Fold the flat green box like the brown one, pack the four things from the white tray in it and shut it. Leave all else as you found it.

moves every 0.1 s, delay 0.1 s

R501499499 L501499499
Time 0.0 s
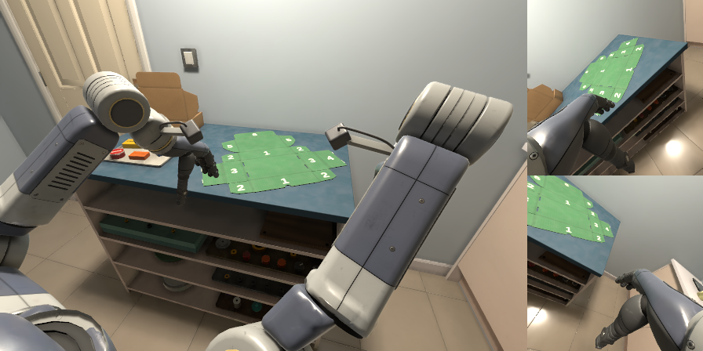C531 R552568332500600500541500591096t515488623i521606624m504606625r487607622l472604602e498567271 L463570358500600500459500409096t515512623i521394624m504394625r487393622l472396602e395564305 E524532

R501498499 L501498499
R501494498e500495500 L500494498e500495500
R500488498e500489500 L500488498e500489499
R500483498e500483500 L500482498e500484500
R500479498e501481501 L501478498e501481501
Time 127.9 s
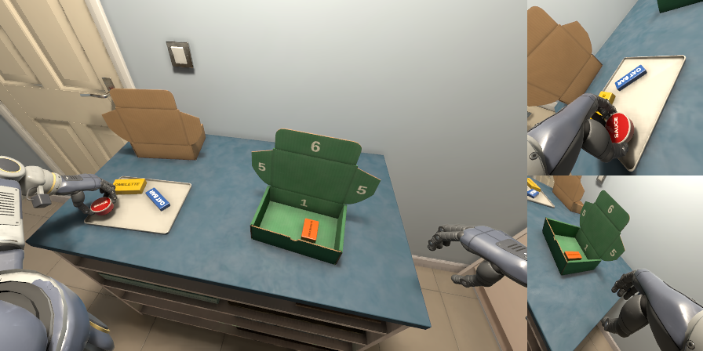C544 R590608301494598520474479594048t515515624i521579625m504579626r488579622l472581609e592623220 L375634360500600500437500422045t515486624i521424625m504427625r488431622l473428609e390599277 E512545

L514484497
L523490497
L531491496
L539492495
L545493494
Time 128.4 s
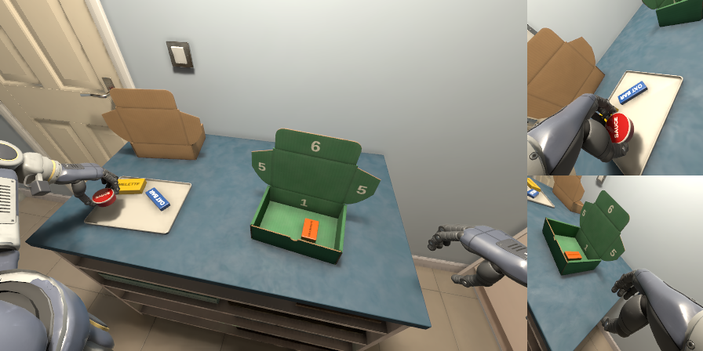C544 R590608301494598520474479594048t515515624i521579625m504579626r488579622l472581609e592623220 L389626359500600500437500422045t515486624i521424625m504427625r488431622l473428609e392603274 E512545

L550493494e510514494
L553494494e510513496
L555495493e512513498
L556495493e512513501
L555496493e512511504
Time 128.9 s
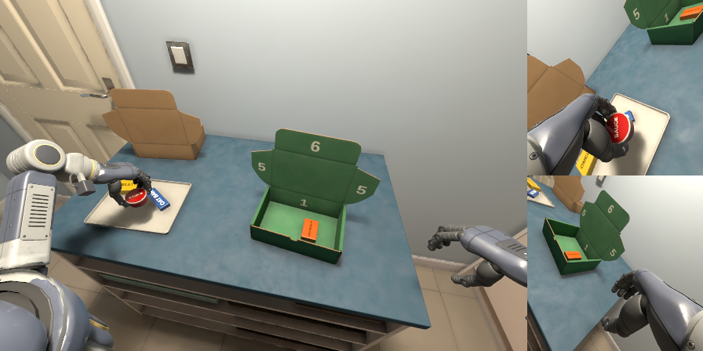C544 R590608301494598520474479594048t515515624i521579625m504579626r488579622l472581609e591623220 L414623356500600500437500422045t515486624i521424625m504427625r488431622l473428609e398611272 E512545

L555497493500501500500e512509506
L555497494
L556497493
L555497493
L555498493
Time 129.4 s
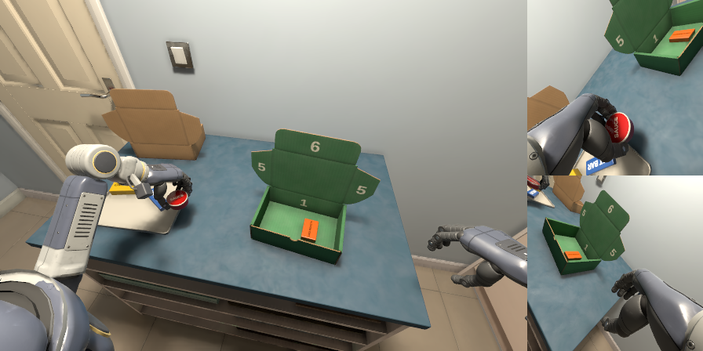C544 R590608301494598520474479594048t515515624i521579625m504579626r488579622l472581609e591623221 L448622352499600500437500423045t515486624i521424625m504427625r488431622l473428609e405616277 E512545

L555499493e511501518
L555498493e511498521
L554498493e514498523
L553499492500500499500e517498525
L551500492e519497525
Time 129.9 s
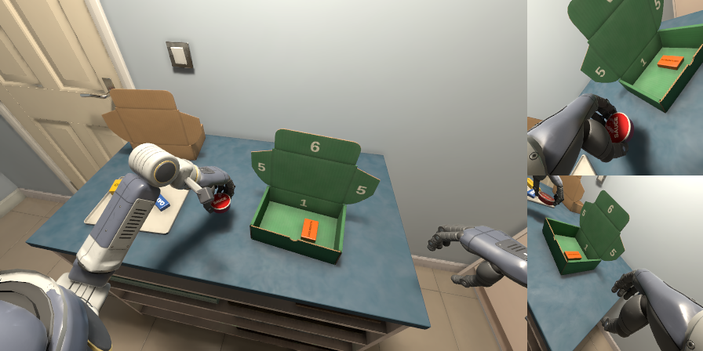C544 R590608301494598520474479594048t515515624i521579625m504579626r488579622l472581609e591623220 L475622349499600500437500423045t515486624i521424625m504427625r488431622l473428609e413615289 E512545

L550500492e520494526
L550499493
L550500493
L550501492
L550501492
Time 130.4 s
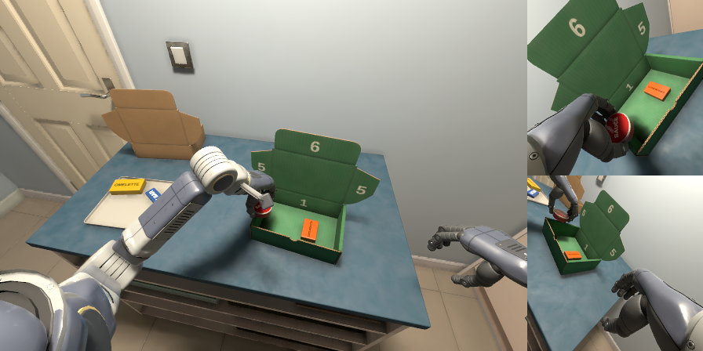C544 R590608301494598520474479594048t515515624i521579625m504579626r488579622l472581609e591623220 L505622345500600500437500423045t515486624i521424625m504427625r488431622l473428609e426612303 E512545

L549501492
L549501492e534488521
L549502491e536487519
L546502492e536489514
L528501495
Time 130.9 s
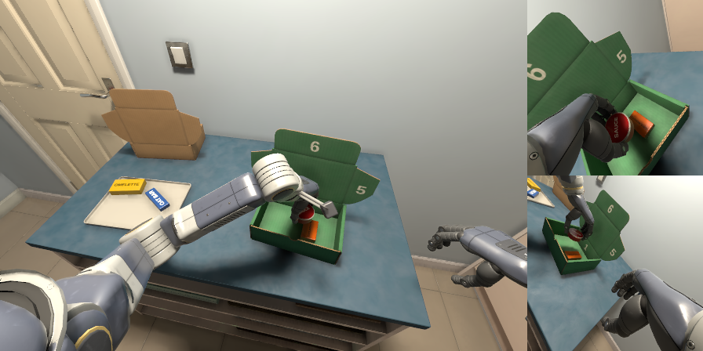C544 R590608301494598520475479594048t515515624i521579625m504579626r488579622l472581609e591623220 L532623341499600500437499423045t515486624i521424625m504427625r488431622l473428609e446606313 E512545

L508499498
hold
L497499499
hold
hold
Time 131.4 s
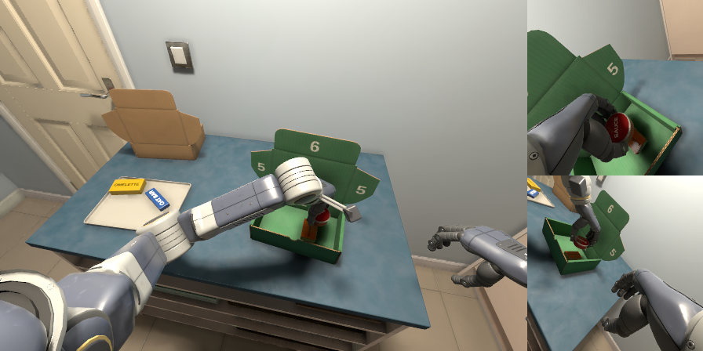C544 R590608301494598520474479594048t515515624i521579625m504579626r488579622l472581609e591623220 L535623341500600500437500423045t515486624i521424625m504427625r488431622l473428609e448606313 E512545

hold
L498500500
L497500500
hold
hold
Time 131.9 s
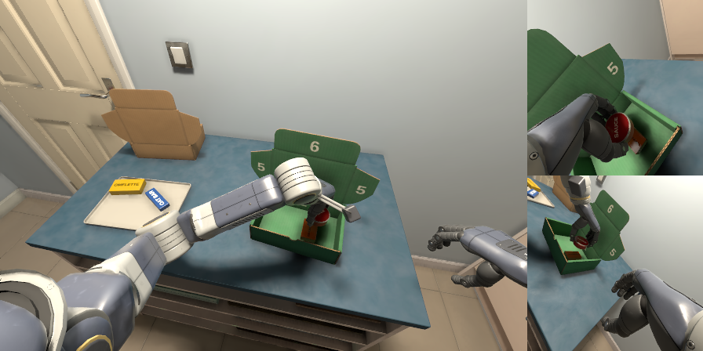C544 R590608301494598520474479594048t515515624i521579625m504579626r488579622l472581609e591623220 L535623341500600500437500423045t515486624i521424625m504427625r488431622l473428609e447606313 E512545

hold
L500516498
L500531497
L499534498
L499528499
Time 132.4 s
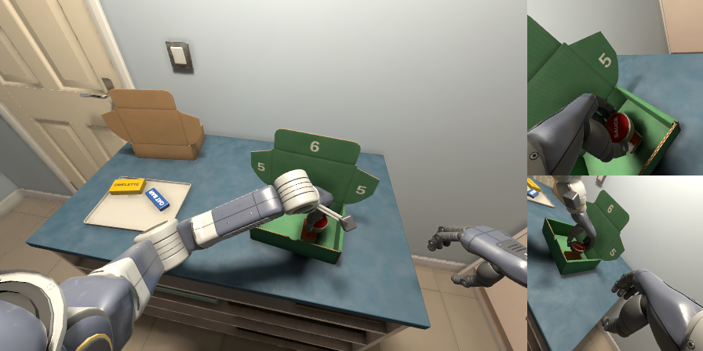C544 R590608301494598520474479594048t515515624i521579625m504579626r488579622l472581609e591623220 L535634340500600500437500423045t515486624i521424625m504427625r488431622l473428609e445611309 E512545

L499520499e496506494
L499511499500500500500t500486498i498508499m501504499
L498504500
hold
hold
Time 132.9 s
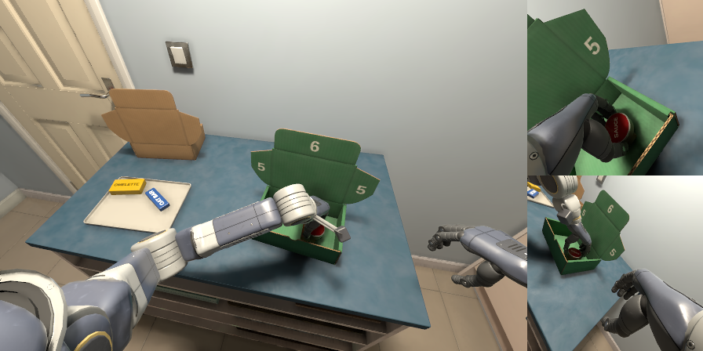C544 R590608301494598520474479594048t515515624i521579625m504579626r488579622l472581609e591623220 L534640340500600500437500423045t515485624i520423625m504426625r488431622l473428609e444613307 E512545

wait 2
Lt500490499i500506499m500504499
Lt500497500i500502500m500501500
Lt500501500i500499500m500499500r500499500l500499500
L499500499t500502500i500498500m500498500r500497500l500497500
Lt500503500i500497500m500497500r500496500l500496500
Lt500504500i500496500m500496500r500495500l500495500
Lt500509500i500490500m500487500r500487500l500483499
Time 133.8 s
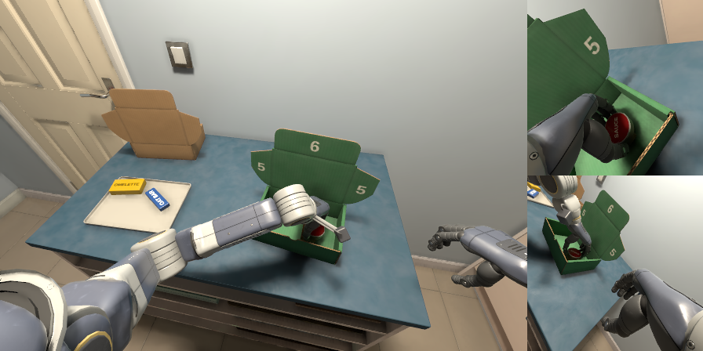C544 R590608301494598520474479594048t515515624i521579625m504579626r488579622l472581609e591623220 L535640340500600500437500423053t515489625i520420625m504423626r488427622l473424609e444613307 E512545

Lt500507500r500487500
Lt500504500r500487500l500490499
Li501499500
hold
hold
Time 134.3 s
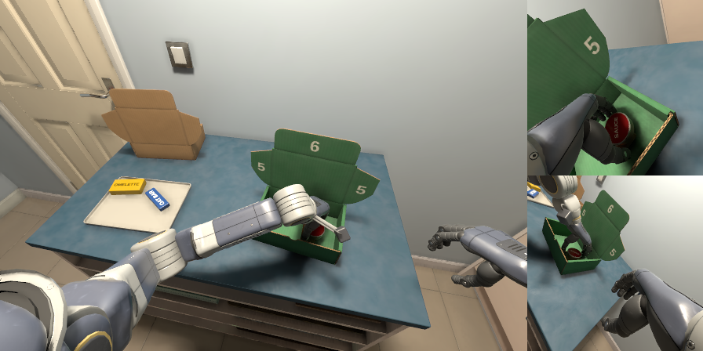C544 R590608301494598520474479594048t515515624i521579625m504579626r488579622l472581609e591623220 L535640340500600500437500423069t515496625i521411625m504411626r488411622l473409609e444613307 E512545

L499496499
L499481499
L500466500
L500460499
L497463499
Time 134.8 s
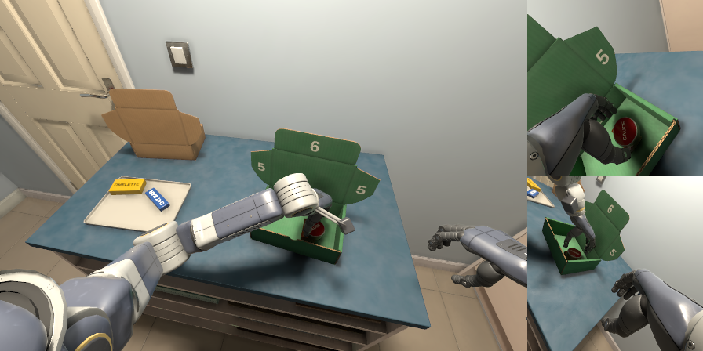C544 R590608301494598520474479594048t515515624i521579625m504579626r488579622l472581609e591623220 L535628340500600500437500423069t515496625i521411625m504411626r488411622l473409609e446609311 E512545

L490477502500499500500e497489509
L480491505500498500500
L467498509500497500500
L457499512500496500500
L451500513500496500500
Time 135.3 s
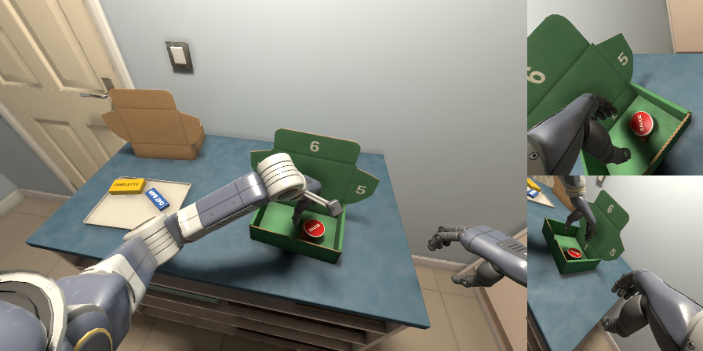C544 R590608301494598520474479594048t515515624i521579625m504579626r488579622l472581609e591623220 L522622344500600500440500420069t515496625i521411625m504411626r488411622l473409609e438609310 E512545

L448499514500495500500e467507483
L447499515500495500500e468505482
L448500515500495500500e471506480
L448500514500495501500e475505480
L448499514500495501500e477504480
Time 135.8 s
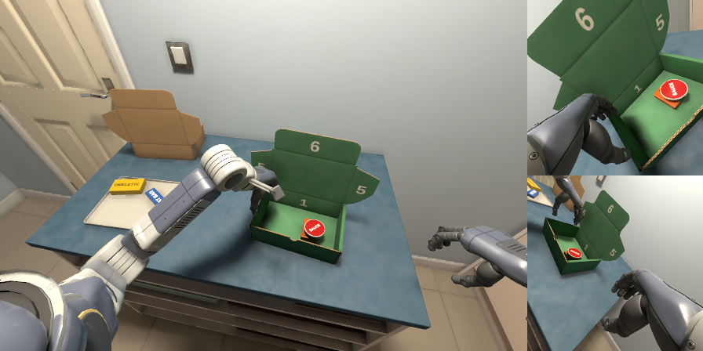C544 R590608301494598520474479594048t515515624i521579625m504579626r488579622l472581609e591623220 L491622353500600500449500414069t515496625i521411625m504411626r488411622l473409609e421613299 E512545

L449499514500494500500e480503481
L450500514500494500500e482502483
L451500514500494500500e484501484
L452500514500494500500e486500486
L452501513500494501500e488499487
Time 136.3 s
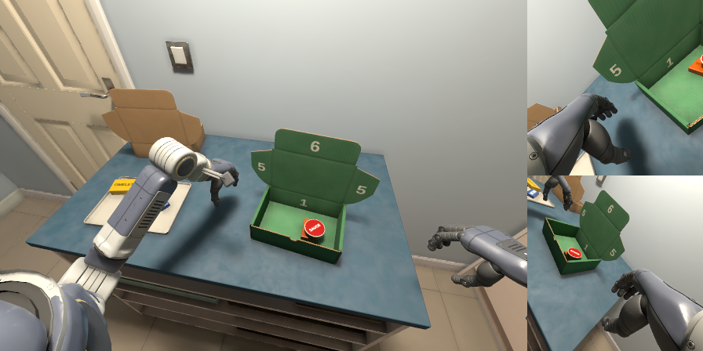C544 R590608301494598520474479594048t515515624i521579625m504579626r488579622l472581609e591623220 L464622362500600500459500409069t515496625i521411625m504411626r488411622l473409609e412614289 E512545

L452501513500493501500e489498489
L452501513500493500500e489497490
L452502513500493500500e490497492
L452502514500493500500e490496494
L453502514500493500500e491495495
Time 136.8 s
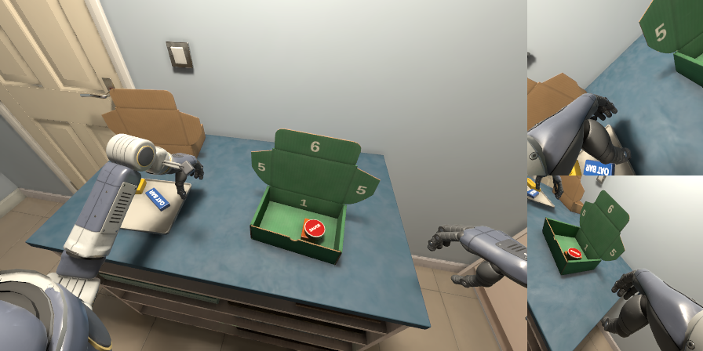C544 R590608301494598520474479594048t515515624i521579625m504579626r488579622l472581609e591623220 L438624370500600499471499404069t515496625i521411625m504411626r488411622l473409609e406613284 E512545

L453503513500492501500e491494496
L453503513501492501500e491494497
L452503513501492500500
L453503513500492500500
L453503513500491501500
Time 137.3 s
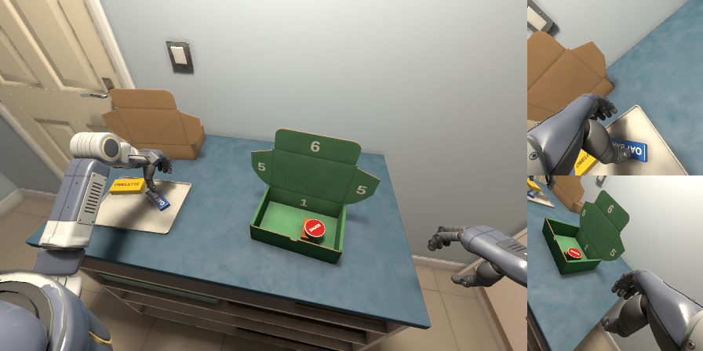C544 R590608301494598520474479594048t515515624i521579625m504579626r488579622l472581609e591623220 L412626378500600499486499401069t515496625i521411625m504411626r488411622l473409609e401609283 E512545

L453504513501491501500
L453505513501491500500e492488505
L453504513500491500500e491485507
L452504513500491501500e493485510
L457504512501492501500e495486510
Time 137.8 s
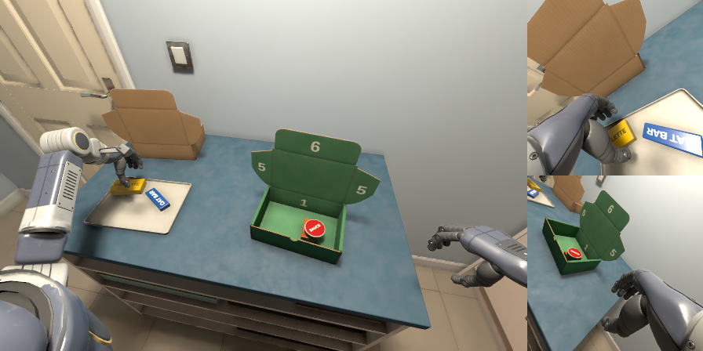C544 R590608301494598520474479594048t515515624i521579625m504579626r488579622l472581609e591623220 L388628385500600499501499400069t515496625i521411625m504411626r488411622l473409609e397602287 E512545

L474502507501495500500
L492500502
hold
hold
hold
